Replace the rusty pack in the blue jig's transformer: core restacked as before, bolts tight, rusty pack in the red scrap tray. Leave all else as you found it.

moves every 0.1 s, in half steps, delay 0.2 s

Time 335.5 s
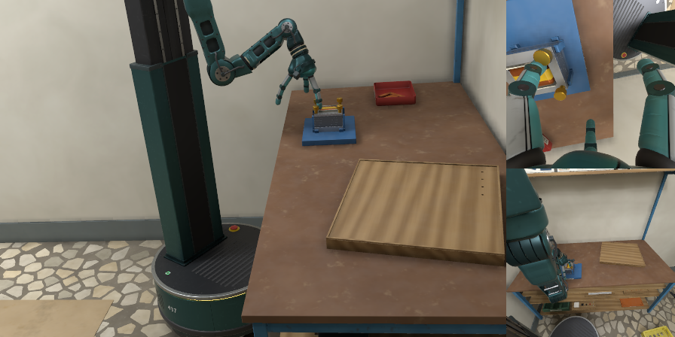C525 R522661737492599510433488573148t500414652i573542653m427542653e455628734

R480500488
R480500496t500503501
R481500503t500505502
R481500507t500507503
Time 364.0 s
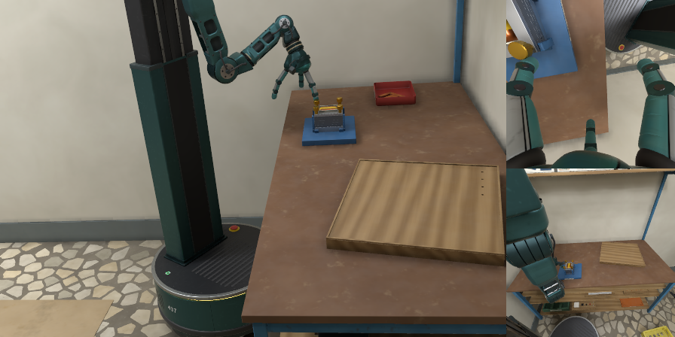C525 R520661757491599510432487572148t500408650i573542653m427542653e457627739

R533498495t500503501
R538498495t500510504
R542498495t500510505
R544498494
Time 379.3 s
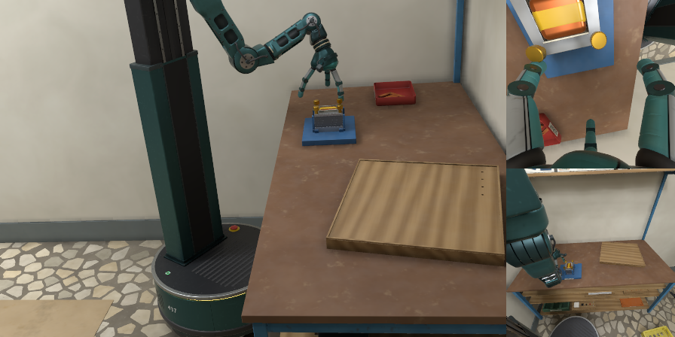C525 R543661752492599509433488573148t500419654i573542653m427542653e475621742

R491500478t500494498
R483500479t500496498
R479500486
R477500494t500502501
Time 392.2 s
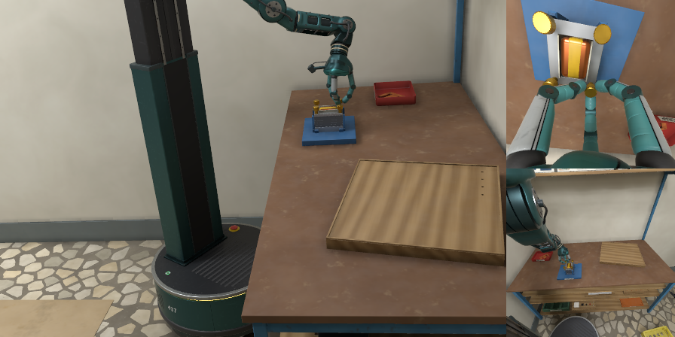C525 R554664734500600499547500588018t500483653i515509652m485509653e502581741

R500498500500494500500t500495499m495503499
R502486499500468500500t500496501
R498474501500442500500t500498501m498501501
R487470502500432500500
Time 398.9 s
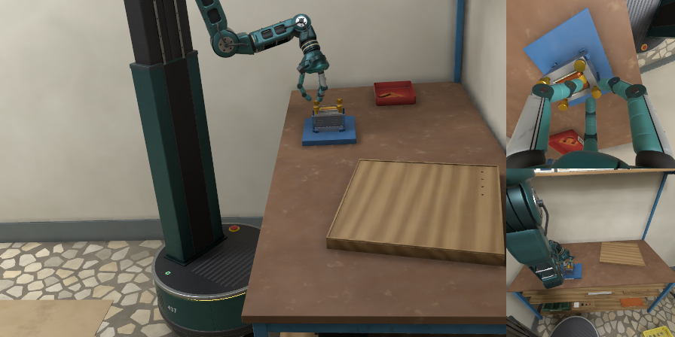C525 R534658729499600500443499582029t500477652i520511652m480512652e457605734

R496510470500430500500
R496520475500442500500
R497526486499466498500
R497526495
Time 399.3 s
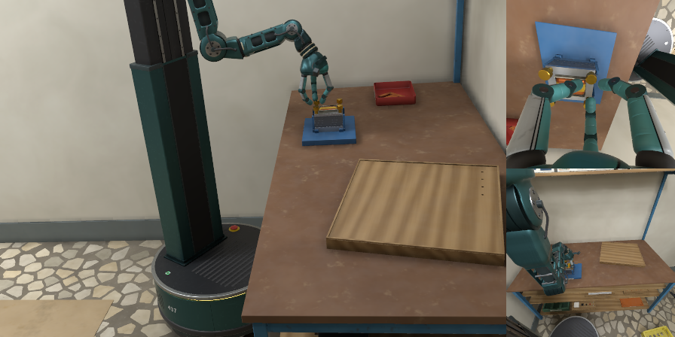C525 R533659722499600500409499542029t500477652i520511652m480512652e451606732

R498518501500498500500
hold
hold
hold
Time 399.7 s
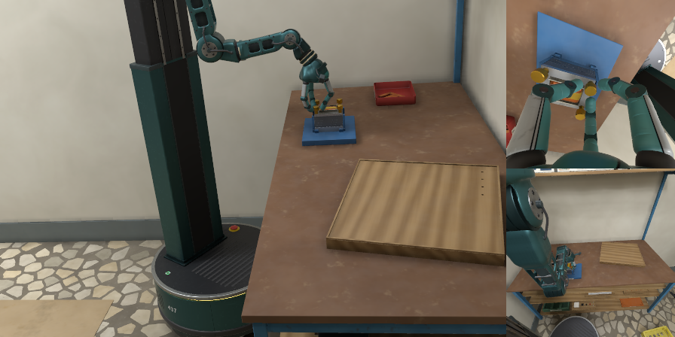C525 R532663721500600500405500532029t500477652i520511652m480512652e450606732

R499502498t500504500i496498500m504498500
hold
R500502500t500504500i496498500m504498500
Rt500504500i496498500m504497500
Rt500504500i496498500m504498500
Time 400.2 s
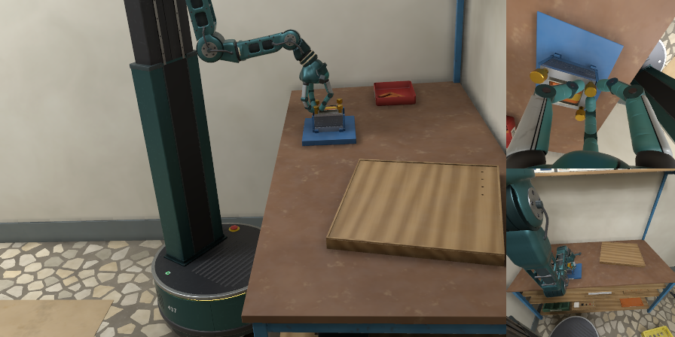C525 R532664721500600500405500532022t500481652i516509652m483510652e450606732

Rt500502500i499500500m504497500
Rt500499500m505497500
R500500500500508500500t500504499i494497498m504497498
R500500500500540500500t500512495i484491492m513492492
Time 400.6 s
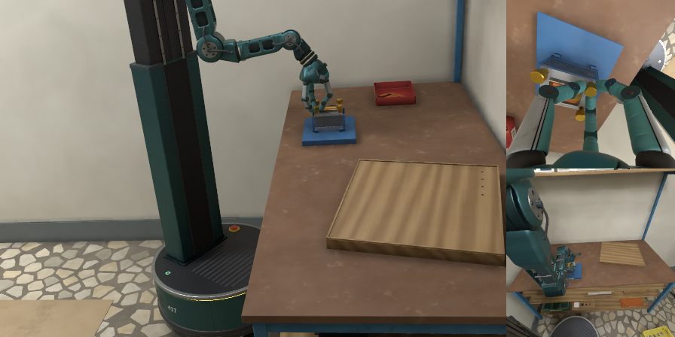C525 R532664721500600500405500532018t500482653i516509653m486508653e450606732

R500502500500574500500t500517492i479488488m518489488
R500500500500592500500m518490488
R500500500500596500500t500517491i481488487m518489487
R500500500500598500500t500518490i479487486m521488486
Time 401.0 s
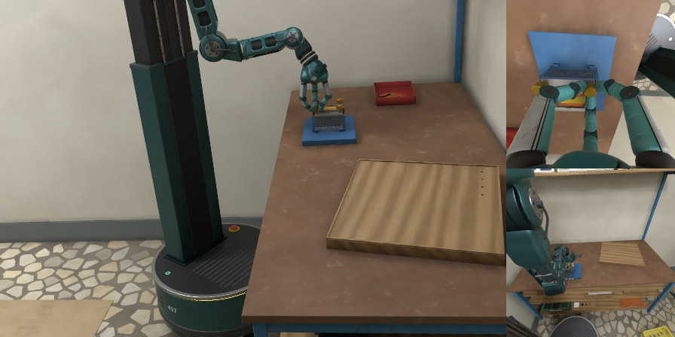C525 R532664721500600501429500571014t500484652i513508652m488507652e454606732

R500500500500594500500t500520489i476486484m523486484
R500498500499570503500t500521488i476485483m524486483
R500498500499546503500
R498498501500536500500
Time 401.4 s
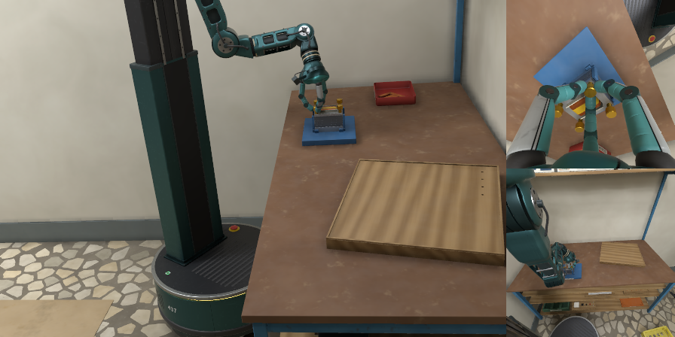C525 R533664721500600500485500599013t500484652i513507652m488507652e464604734

R498498501500490500500
hold
R498498501500488500500
R500500500
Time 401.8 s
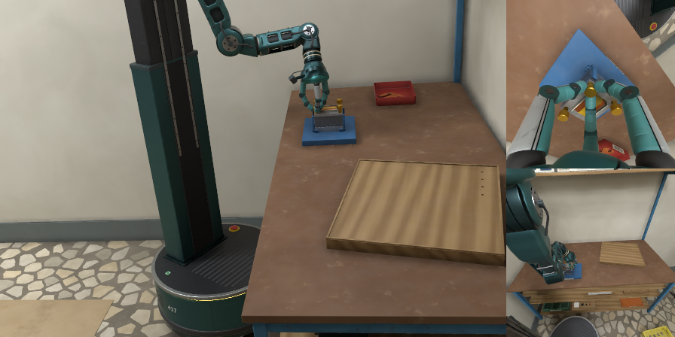C525 R533664721500600500488500599013t500484652i513507652m488507652e464603734

hold
Rt500513494i485490491m515491491
R500498500t500502499i497498499m503498499
R500496500t500499500i501500500m499500500
Rt500499500i501501500m499501500
Rt500499499i501501499m499501499
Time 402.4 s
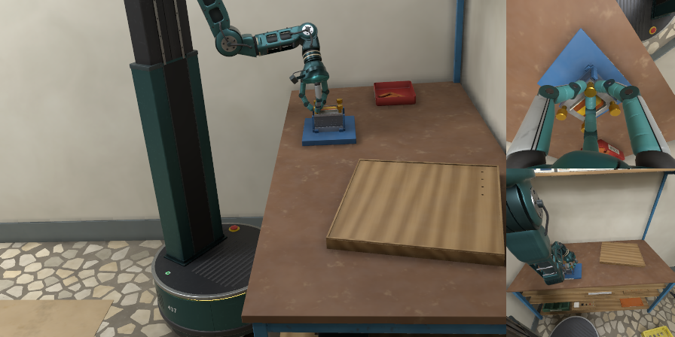C525 R533664721500600500488500599016t500482653i514508653m487508653e464603734

Rt500498499i502501499m498501499
Rt500495500i505503500m495503500
hold
R500494500500496500500t500498500i503502500
R499476498500488500500
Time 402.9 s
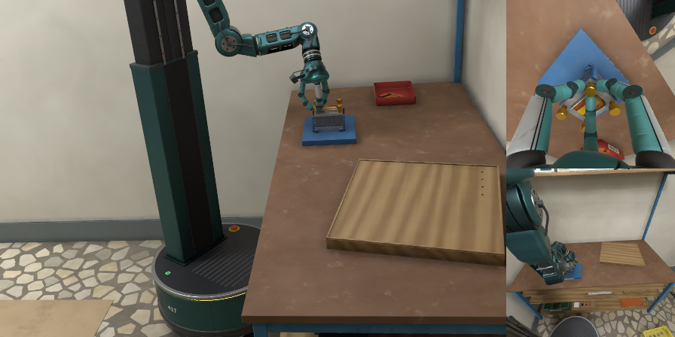C525 R533663721500600500487500599024t500479652i518510652m483510652e464603734

R506466499500474500500
R523474497500454500500
R540488495500436500500
R548496494500426500500
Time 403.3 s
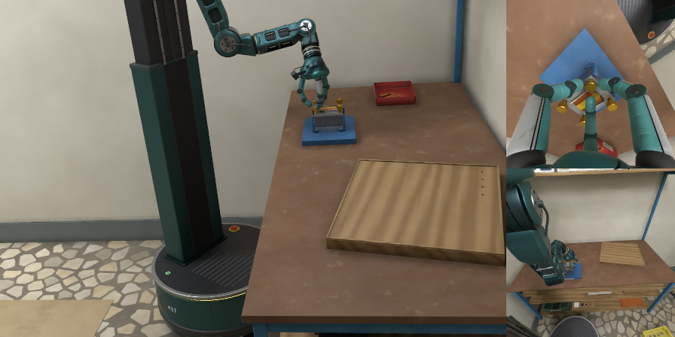C525 R534659721500600500474500596028t500478652i520511652m481511652e463604734

R552500492500424500500
R553500494502424499500
R550502493501426497500
R541514493501436497500
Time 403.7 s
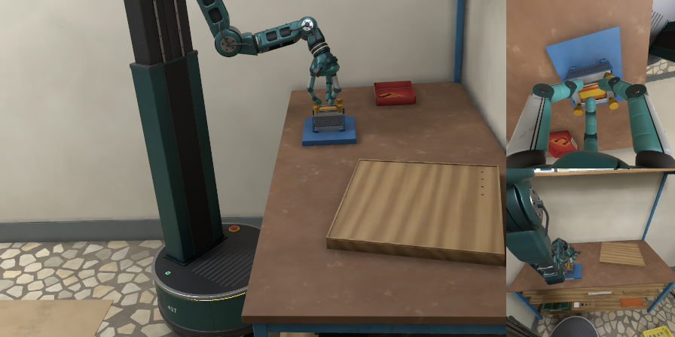C525 R544658719499600500428499569028t500478652i520511652m481511652e466603732

R531522495501452497500
R515526499501476497500
R504522500
R498514501500500500500
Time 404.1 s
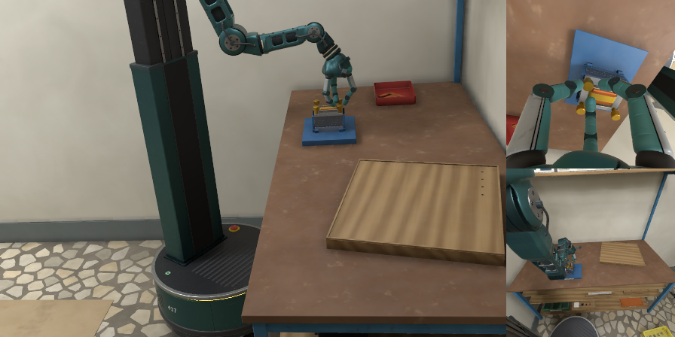C525 R552661718500600500406500534028t500478652i520511652m481511652e470602730

hold
hold
R500500500i499500500m501499500
R500502500t500504500i497498500m504498500
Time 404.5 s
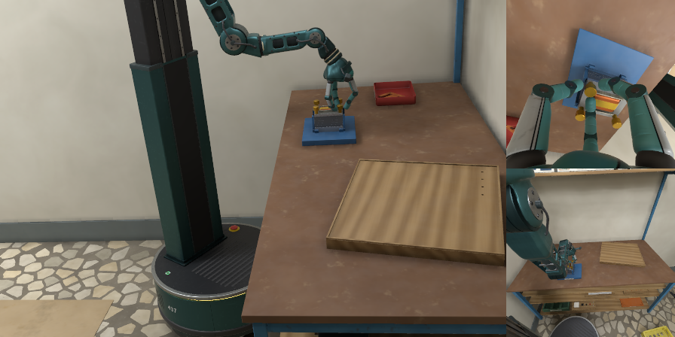C525 R552663718500600500406500533028t500478652i520511652m481511652e470602730

hold
Ri496498500m504497500
Rt500504500i496498500m504497500
Rm504497500
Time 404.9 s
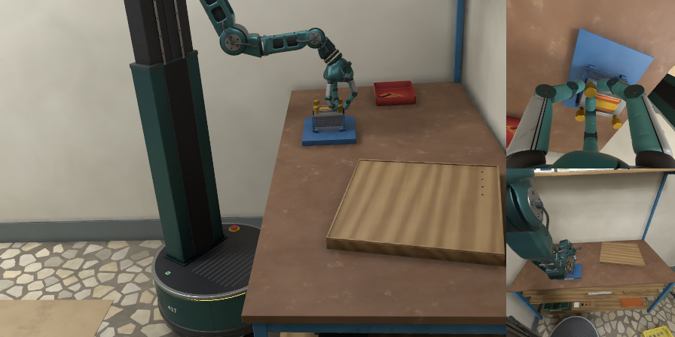C525 R552664718500600500406500533021t500481652i517510652m484509653e470602730

Rt500501501i496498501m505497500
R500500500500506500500t500503499i496498499m505497498
R500502500500538500500t500511495i486492492m515492491
R500502500501574502500t500519489i477487484m523487483
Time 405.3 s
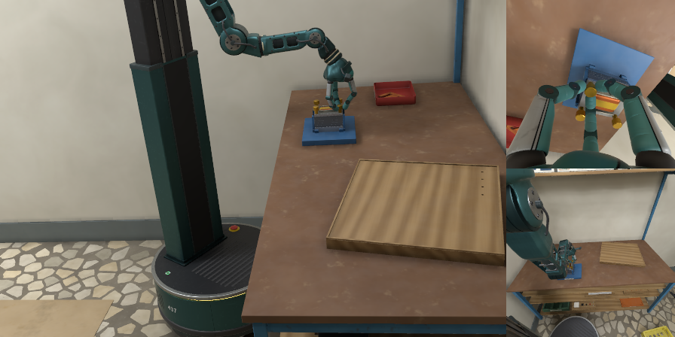C525 R552664718500600500406500535016t500483653i515508653m487508654e470602730

R500500500500592500500t500521488i475486482m526485481
R500500500500596500500m525486482
R500500500500596500500
R500500500500596500500
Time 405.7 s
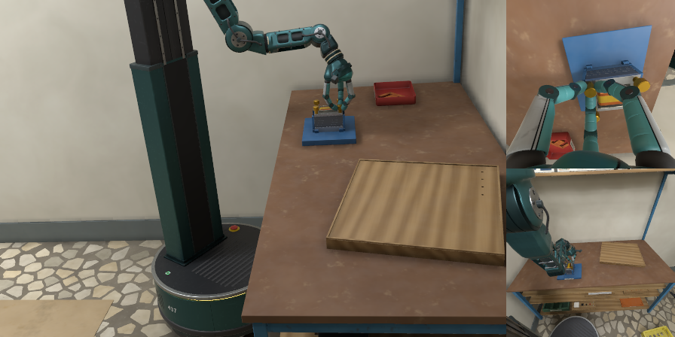C525 R552664718500600501443500582013t500484652i513508652m488507652e476599732

R500500500499596503500
R500500500501596502500
R500500500501596502500
R498498501501596502500
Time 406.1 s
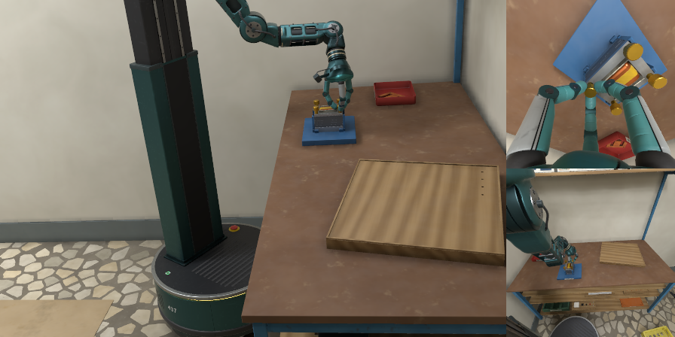C525 R552664718500600501510499599013t500484652i513507652m488507652e489592734

R498498501501590502500
R498500501501582502500
R498498501500558500500
R498498501500528500500
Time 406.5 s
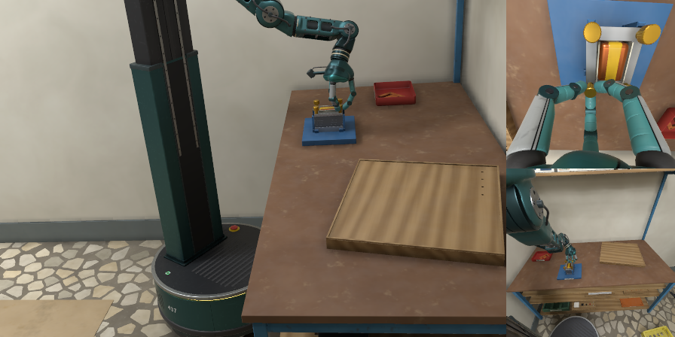C525 R552664718500600500570499572013t500484652i513507652m488507652e504579731

hold
hold
Rt500518490i478486484m523486483
Rt500509496i489493494m512493493
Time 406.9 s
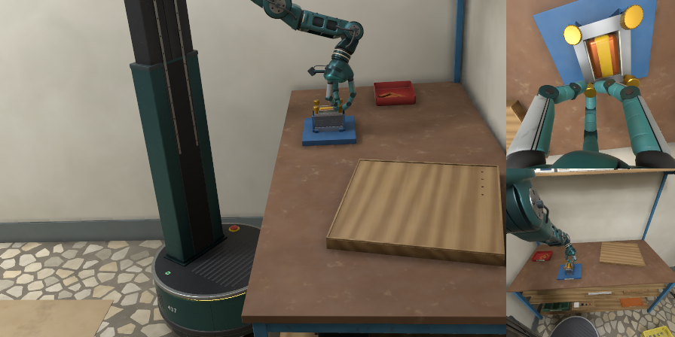C525 R552664718500600500578500562013t500484652i513507652m488507652e507576731

R498496501t500499500i499500500m501500500
Ri501500500m499500500
Rt500499500i501501500m499501500
Rt500498499i502501499m499500499
Rt500497499i503502499m498501499
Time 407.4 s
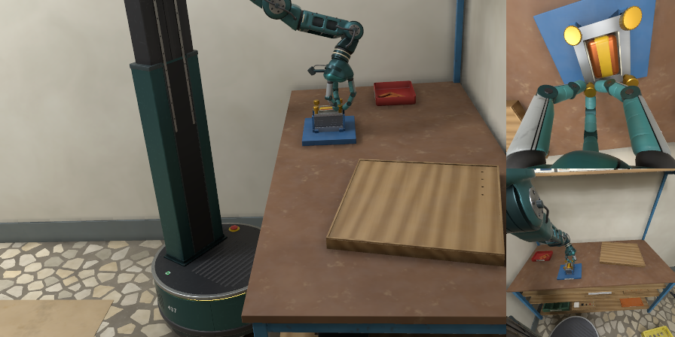C525 R552664718500600500578500563018t500482652i515508652m485508653e507576731

Rt500495500i504502500m495503499
R500500500500494500500t500497501i504502501m494503500
R501500502500462500500t500498501m496502500
R501500502500428500500m499501500
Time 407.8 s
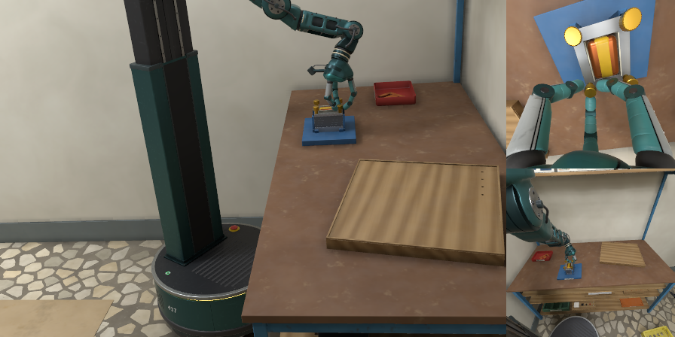C525 R552663718500600500577499564026t500478652i518510652m481511652e506577731

R498500501500410500500
R497500499499406498500
R497500499499404498500
R499500498499404498500
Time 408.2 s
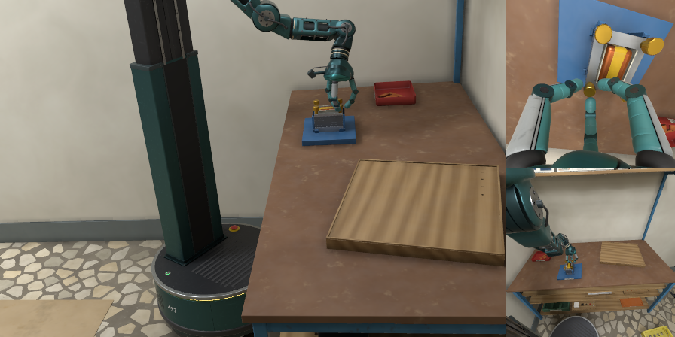C525 R552663719500600501527499596029t500477652i519511652m480512652e493589733

R500500500499404498500
R500500500500404500500
R499500498500406500500
R497502499499406498500
